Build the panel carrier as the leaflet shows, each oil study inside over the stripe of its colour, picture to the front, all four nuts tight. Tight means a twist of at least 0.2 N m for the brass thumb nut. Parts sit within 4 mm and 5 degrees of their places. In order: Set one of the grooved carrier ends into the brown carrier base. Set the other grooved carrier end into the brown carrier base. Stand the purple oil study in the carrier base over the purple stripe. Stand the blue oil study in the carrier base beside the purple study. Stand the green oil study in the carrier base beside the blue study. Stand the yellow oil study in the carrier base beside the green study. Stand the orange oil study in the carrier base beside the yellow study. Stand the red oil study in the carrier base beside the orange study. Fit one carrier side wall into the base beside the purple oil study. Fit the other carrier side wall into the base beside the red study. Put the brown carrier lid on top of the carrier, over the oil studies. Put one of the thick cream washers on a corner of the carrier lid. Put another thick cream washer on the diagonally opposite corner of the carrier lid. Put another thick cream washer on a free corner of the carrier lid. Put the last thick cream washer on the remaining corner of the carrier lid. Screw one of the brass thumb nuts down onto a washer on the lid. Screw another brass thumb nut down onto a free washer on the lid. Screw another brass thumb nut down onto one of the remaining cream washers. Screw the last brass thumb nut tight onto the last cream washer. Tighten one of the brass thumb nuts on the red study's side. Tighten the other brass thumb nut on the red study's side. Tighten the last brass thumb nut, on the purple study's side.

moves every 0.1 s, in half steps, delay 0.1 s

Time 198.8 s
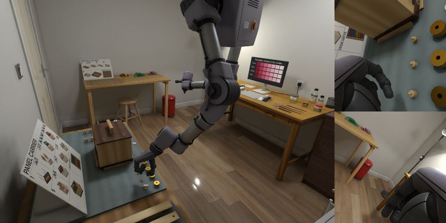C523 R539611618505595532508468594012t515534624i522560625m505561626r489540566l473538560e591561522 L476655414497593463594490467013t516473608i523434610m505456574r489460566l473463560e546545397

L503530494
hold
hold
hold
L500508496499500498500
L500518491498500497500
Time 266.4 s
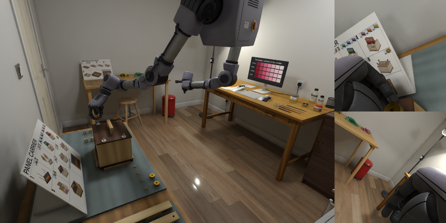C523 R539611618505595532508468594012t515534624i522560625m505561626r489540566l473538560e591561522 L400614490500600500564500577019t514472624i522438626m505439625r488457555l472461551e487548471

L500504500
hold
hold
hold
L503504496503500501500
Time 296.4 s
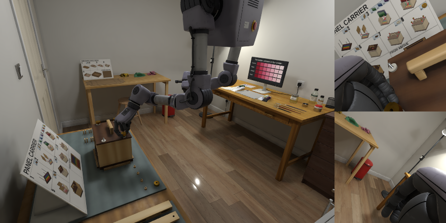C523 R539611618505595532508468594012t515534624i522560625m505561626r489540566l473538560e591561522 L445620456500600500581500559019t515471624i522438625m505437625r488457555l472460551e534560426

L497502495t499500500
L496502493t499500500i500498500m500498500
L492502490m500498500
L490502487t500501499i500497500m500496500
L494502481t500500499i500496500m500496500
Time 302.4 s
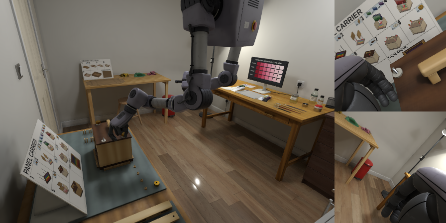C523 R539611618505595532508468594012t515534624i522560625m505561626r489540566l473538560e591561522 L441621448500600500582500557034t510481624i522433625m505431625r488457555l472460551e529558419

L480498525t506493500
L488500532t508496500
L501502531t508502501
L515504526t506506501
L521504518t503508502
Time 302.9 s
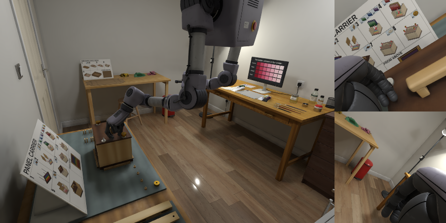C523 R538611618505595532508468594012t515534624i522560625m505561626r489540566l473538560e591561522 L437621453500600500583500556020t515467622i522433625m505431625r488457555l472460551e526560424

L525504509t501510502
L528504496t498511502
L525504488t496510501
L521504488t495509501
Lt494505500
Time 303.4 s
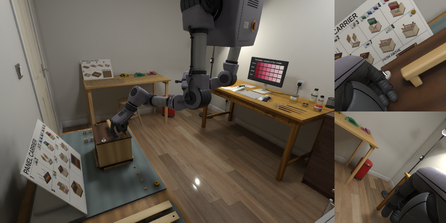C523 R539610619505595532508468594012t515534624i522560625m505561626r489540566l473538560e591561522 L442621455499600500582500557030t521477624i522433625m505431625r488457555l472460551e531560425

Lt493500500
Lt494497499
L501500497t496495499
L503500489t498494499
L503500480t499494499
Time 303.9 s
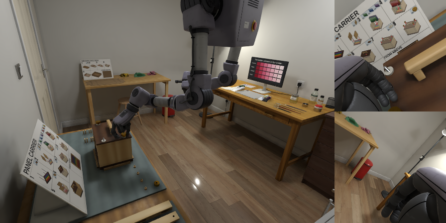C523 R539610618505595532508468594012t515534624i522560625m505561626r489540566l473538560e591561522 L444621454500600500582500557035t512482624i522433625m505431625r488457555l472460551e532559424

L495500475t500493499
L487498477t501492499
L481498486t503493500
L476500495t504492500
L473500506t505493500
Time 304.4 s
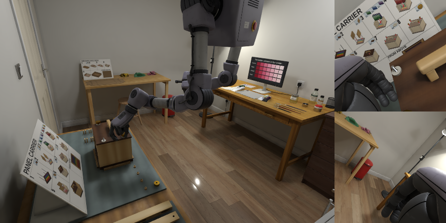C523 R539611618505595532508468594012t515534624i522560625m505561626r489540566l473538560e591561522 L442621449500600500582500557031t510478624i522433625m505431625r488457555l472460551e530558419

L477500515t504497500
L483500523t505500500
L491500528t505503501
L502502529t504506501
L514504524t502508501
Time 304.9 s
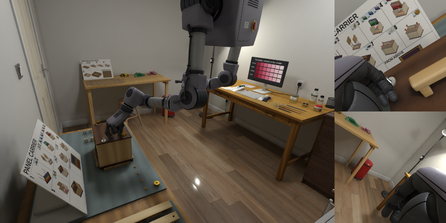C523 R538611618505595532508468594012t515534624i522560625m505561626r489540566l473538560e591561522 L436621453500600500582500557022t516469623i522433625m505431625r488457555l472460551e526560425

L522504515t500508501
L524502505t498507501
L527502494t496507501
L525502488t495507501
L518502488t493505500
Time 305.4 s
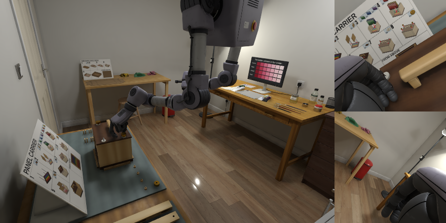C523 R539610618505595532508468594012t515534624i522560625m505561626r489540566l473538560e591561522 L441621456499600500582500557029t520475624i522433625m505431625r488457555l472460551e530560426

Lt493501500
Lt494497499
Lt496495499
Lt498493499
L503500501500502500500t500493499
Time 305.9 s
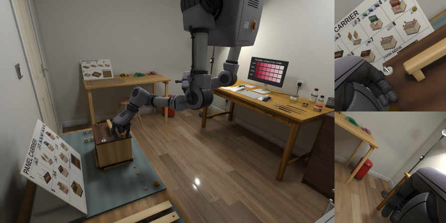C523 R539611618505595532508468594012t515534624i522560625m505561626r489540566l473538560e591561522 L443621454500600500582500557036t512483624i522433625m505431625r488457555l472460551e532560425

L507498505500504500500t501492499
L508498507500506500500t502492499
L508498507500506500500t503494499
L507498505500500500500t503496500
L504500503500482500500
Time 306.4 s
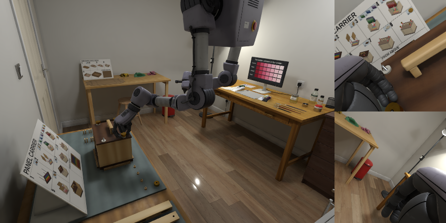C523 R539611618505595532508468594012t515534624i522560625m505561626r489540566l473538560e591561522 L445621455500600500584500554028t513475623i522433625m505431625r488457555l472460551e534559425

L499500503500462500500t501501500
L499500503500438500500t500503500
L498500501500420500500
L498500501500414500500t500501501i500499501r500502504l500501504
L498500501500414500500r500501505l501502505
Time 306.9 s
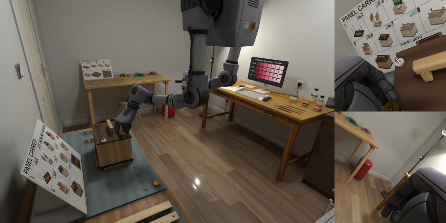C523 R539611618505595532508468594012t515534624i522560625m505561626r489540566l473538560e591561522 L445621456500600500547500588029t514476624i522433625m505431625r488457555l472460551e525562438

L497498499499422498500i500499500r500500507l501502506
L499498498499438498500t501500500i500499500r500501506l500501504
L499498498497464499500r500501505l500500503
L500500500499490498500r500502503l500500502
Lr500501502
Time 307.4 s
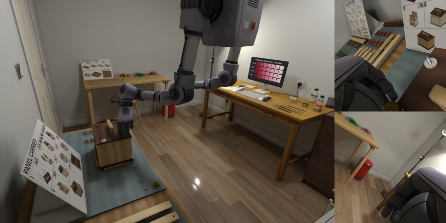C523 R538611618505595532508468594012t515534624i522560625m505561626r489540566l473538560e591561522 L445621456499600500495500600029t515476624i522431625m505431625r489459564l473462558e515561443

L500500500
Li500501500
Lt500496500i500505500m500503500
Lt500495500m500504500
Li499505500m500504500
Lt500496500i499506500m500504500
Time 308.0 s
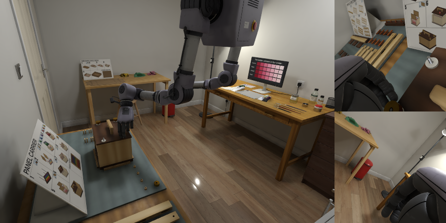C523 R539611618505595532508468594012t515534624i522560625m505561626r489540566l473538560e591561522 L445621456500600500495500600024t515473624i522434626m505433625r489460566l473462559e515561443

Lt500499500i500502500m500501500
Lt501488497i499507498m500505498r500500499l500500499
Lt502476491i499512495m500510495r500500497l500500497
Lt503468486i499517493m500515493
Lr500500497
Lt504468486i499518493m500516493r500500497l500500498
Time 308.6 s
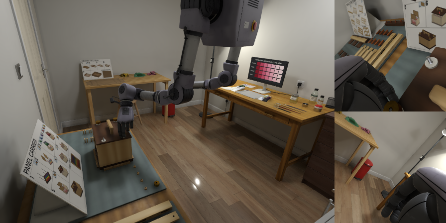C523 R539611618505595532508468594012t515534624i522560625m505561626r489540566l473538560e591562522 L445621456500600500495500600017t515469624i522437625m505436624r489460563l473462556e515561443

L502500499500510500500l500500498
L502500499500526500500t504467485m500517493r500500497l500500498
L502500499500556500500r500499497l500499498
L502500499500586500500l500499498
L502500499500602500500r500499498l500499498
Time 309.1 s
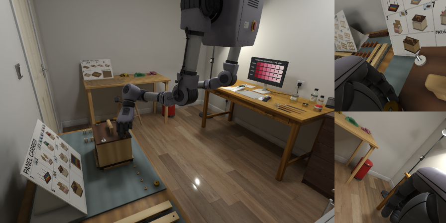C523 R539610618505595532508468594012t515534624i522560625m505561626r489540566l473538560e591561522 L445621456500600500526500597017t515469624i522437625m505436625r489460559l473462554e520562441

L502500499500604500500
L502500499501606502500r500499498l500499498
L502500499501606502500
L501500497501592502500
L501498497501574502500
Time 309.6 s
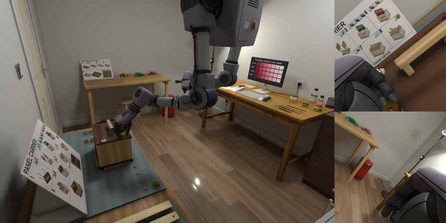C523 R539611618505595532508468594012t515534624i522560625m505561626r489540566l473538560e591561522 L446621456500600499594500534017t515469624i522437625m505436625r488458556l472460551e536559422

L501498497500562500500
L501500497502560499500
L499500498502558499500
L499498498500558500500
L500498500500558500500
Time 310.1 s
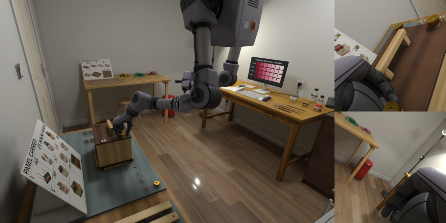C523 R539611618505595532508468594012t515534624i522560625m505561626r489540566l473538560e591561522 L446621456500600499597500476017t516469624i522437625m505436625r488458556l472460551e534552405

L500500500502558499500
L499498498502558499500
L499498498502558499500
L499500498502558499500
L500498500500558500500
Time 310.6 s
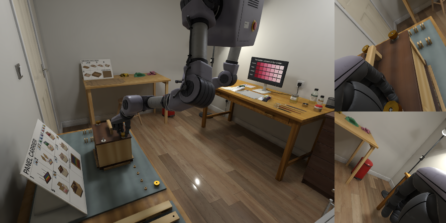C523 R539611618505595532508468594012t515534624i522560625m505561626r489540566l473538560e591561522 L446621455500600500570500429017t516469624i522437625m505437625r488458556l472460551e524545393

L500498500500560500500
L498500501502558499500
L497498499499558498500t501467485r500499500l500499500
L500498500499558498500
L500500500502558499500
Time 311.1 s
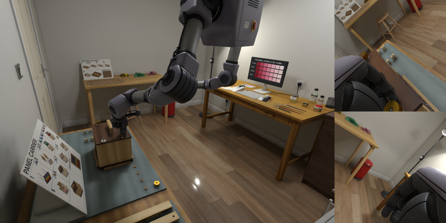C523 R539611618505595532508468594012t515534624i522560625m505561626r489540566l473538560e591561522 L446621455500600499517499401016t518469624i522437625m505438625r488457556l472460551e506537388

L500498500502558499500
L498498501499546498500
L498498501499532498500t499467485m500515493
L500498500500524500500
L500500500500520500500
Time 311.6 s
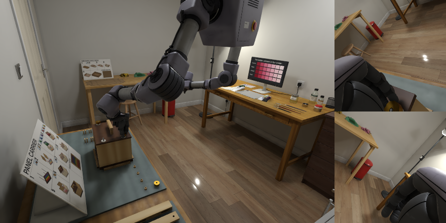C523 R539611618505595532508468594012t515534624i522560625m505561626r489540566l473538560e591561522 L446621455500600500481500402016t519469624i522437625m505438624r488457556l472460551e499538391

L500500500499520498500t497467484
L500498500500520500500
L500498500500520500500
L501500502500520500500t496467485
L500500500500494500500
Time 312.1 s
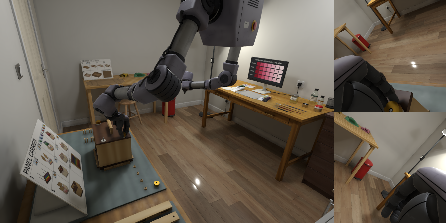C523 R539611618505595532508468594012t515534624i522560625m505561626r489540566l473538560e591561522 L446621455500600500464500407016t519468624i522437625m505438624r488457556l472460551e496539394

hold
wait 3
L498498501t497480493i499511497m500510496
Lt499496499i500502499m500502499
L498496501t500501500i500499500m500499500
L500492500500500500500
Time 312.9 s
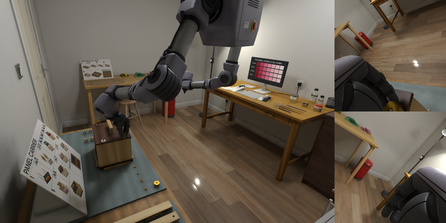C523 R539611618505595532508468594012t515534624i522560625m505561626r489540566l473538560e591561522 L446621455500600500469500405019t518470624i522436625m505436625r488457556l472460551e497539394

L503470494500488500500t499500500i500499500m500499500
L509444488500472500500t499500500i500499500
L516430480498458501500t499504500i500496500m500496500r500501501l500501501
L521428477500450500500t499508500i501492500m500492500r500501505l500501504
L529456475502448499500r500501505
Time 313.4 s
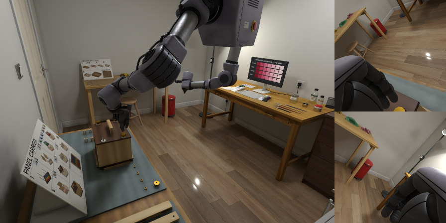C523 R539611618505595532508468594012t515534624i522560625m505561626r489540566l473538560e591561522 L448608452499600499493499400024t517473624i522433625m505433625r488458557l472460551e495524380

L536484473502448499500t499505500m500496500r500501505l500501505
L544518468503444501500i500499500r500501505l500501504
L551548456503438501500r500501504l500501504
L558570447501434502500r500501503l500501503
L558578445500432500500
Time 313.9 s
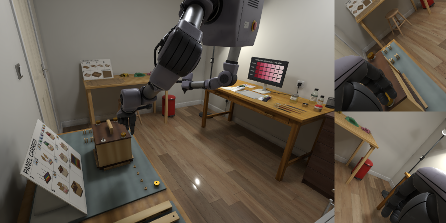C523 R539611618505595532508468594012t515534624i522560625m505561626r489540566l473538560e591562522 L461613441500600500551500414036t516479624i523428625m505428625r489460565l473462559e517518370

L552574450500436500500r500500501
L549568452498440501500
L546562459498446501500
L540554464500454500500
L535548469500458500500
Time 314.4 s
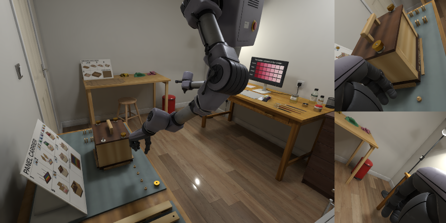C523 R539611618505595532508468594012t515534624i522560625m505561626r489540566l473538560e591561522 L473629429500600500586500449036t516479624i523428625m505428625r489460566l473462559e542529379

L534544470500460500500
L539550467500454500500
L547564458500442500500
L551568456501440502500
L542562461501448502500
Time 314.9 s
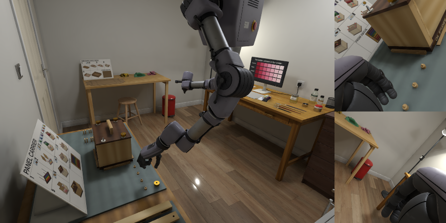C523 R539611618505595532508468594012t515534624i522560625m505561626r489540566l473538560e591561522 L486646418500600499600500498036t516479624i523428625m505428625r489460566l473462559e551536388

L527552474502462499500
L516550484502474499500
L506534494500486500500
L502514499
hold
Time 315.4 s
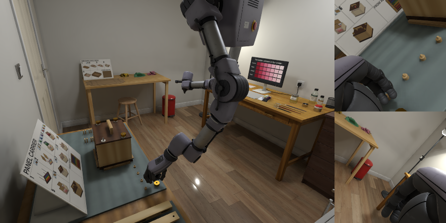C523 R539611618505595532508468594012t515534624i522560625m505561626r489540566l473538560e591561522 L490657414500600500598500519036t516479624i523428625m505428625r489460566l473462559e552542395

hold
L500502500
L500510500500498500500
L500520500
L500524500
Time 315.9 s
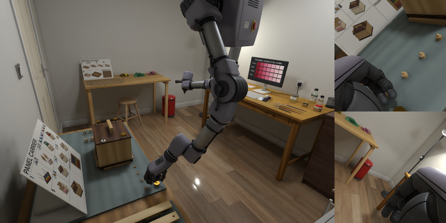C523 R539611618505595532508468594012t515534624i522560625m505561626r489540566l473538560e591561522 L490658414500600500598500520036t516479624i523428625m505428625r489460566l473462559e551542396

L500522500499500498500
L500512500
hold
hold
Lt499497500i500503500m500503500
Lt499495500i500504500m500504500
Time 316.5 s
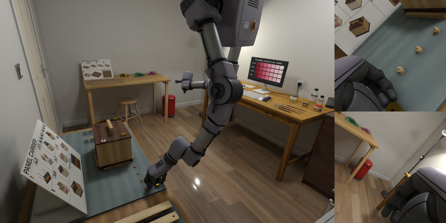C523 R539611618505595532508468594012t515534624i522560625m505561626r489540566l473538560e591561522 L490662414500600500598500520035t515479624i523428625m505428625r489460566l473462559e549545398

Li500504500m500504500
Lt500496500i500504500m500504500
Lt500496500i500504500m500504500
Lt500496500i500504500m500504500
Lt500496500i500504500m500504500
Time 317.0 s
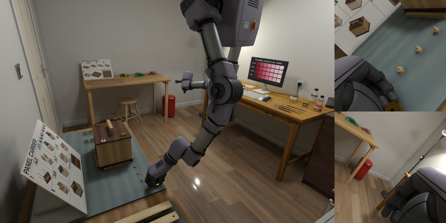C523 R539611618505595532508468594012t515534624i522560625m505561626r489540566l473538560e591561522 L490662414500600500598500520023t515473624i522434625m505434625r489460566l473462559e549545398

Lt500501500i500502500m500504500
Li500499500m500505500
L500502500t501495499i500502499m500501499
Lt501488497i500505498m500502498r500500498l500500498
L500500500t501487497r500500497
L500498500t501491498i500504499l500500497
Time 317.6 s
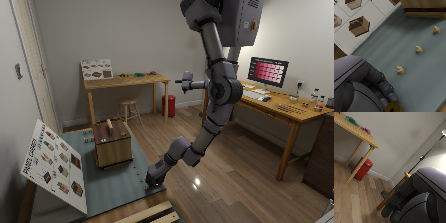C523 R539611618505595532508468594012t515534624i522560625m505561626r489540566l473538560e591561522 L490662414500600500598500520020t515471624i522436625m505437625r489460565l473462558e549545398

L500494500t501491498i500506499m500504499r500500497
L494484501500498500500r500500497l500500498
L483468507500494500500t501491498l500500498
L465456515499486503500t501490498r500500497l500500498
L445450524499478503500t501489497i499507498l500500498
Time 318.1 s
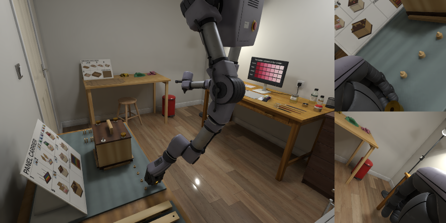C523 R539611618505595532508468594012t515534624i522560625m505561626r489540566l473538560e591561522 L488658414500600500598500522019t515471624i522436625m505437625r489460561l473462555e551543397

L429446533500474500500t502487496m500505498r500499497l500499498
L424444536500472500500t502486496i499508498l500499498
L422444537500470500500t502487496r500499498l500499498
L422442537497470499500r500499498
L419442536497470499500l500499499
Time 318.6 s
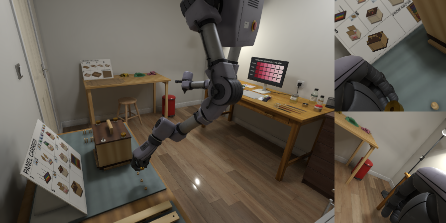C523 R539611618505595532508468594012t515534624i522560625m505561626r489540566l473538560e591561522 L470644423500600501589500545018t514470624i522435625m505437625r488459557l473461552e548546400

L419442536500470500500
L421442535498470501500
L421442535498470501500
L422442537500472500500
L423442534500472500500
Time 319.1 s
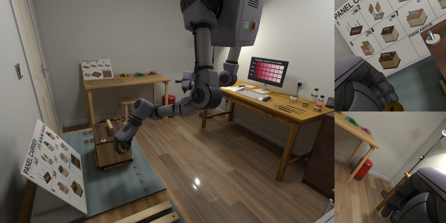C523 R539611618505595532508468594012t515534624i522560625m505561626r489540566l473538560e591561522 L449628433500600500573500568018t514470624i522435626m505437625r488458556l472460551e533554408

L421442535498470501500
L424446533498472501500
L432452531500474500500
L446462523500480500500
L463484516499484498500
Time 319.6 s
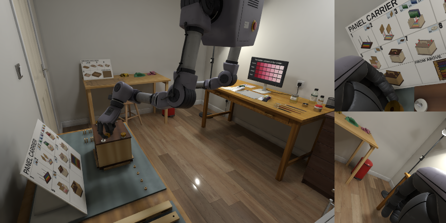C523 R539611618505595532508468594012t515534624i522560625m505561626r489540566l473538560e591561522 L428613442500600501553499585018t515470624i522435626m505437625r488458556l472460551e512558421

L478510510498488501500
L488522507498492501500
L495520503
L498512501
L500508500
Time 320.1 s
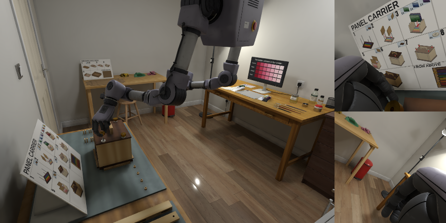C523 R539611618505595532508468594012t515534624i522560625m505561626r489540566l473538560e591561522 L422614445500600500544500590018t515470624i522435626m505437625r488458556l472460551e505558429

L500506500
hold
hold
hold
L502500499501498502500
L504504500498498505500
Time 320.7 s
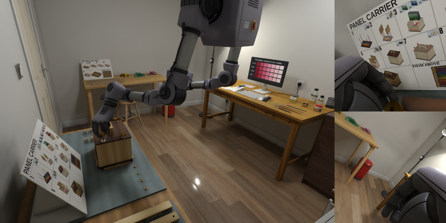C523 R539611618505595532508468594012t515534624i522560625m505561626r489540566l473538560e591561522 L422615445500600500544500590018t515470624i522435626m505437625r488458556l472460551e505558429

L504508500
L503508501
L500508500
L500508500502500499500
L500508500
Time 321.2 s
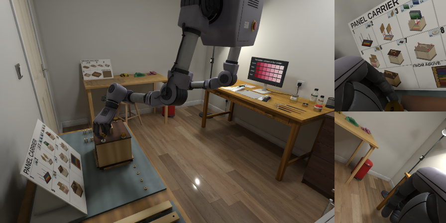C523 R539611618505595532508468594012t515534624i522560625m505561626r489540566l473538560e591561522 L423617445498600499543502590018t515470624i522435626m505437625r488458556l472460551e507559430

L500510500501500497500
L500510500
L500508500502500499500
L500506500
hold
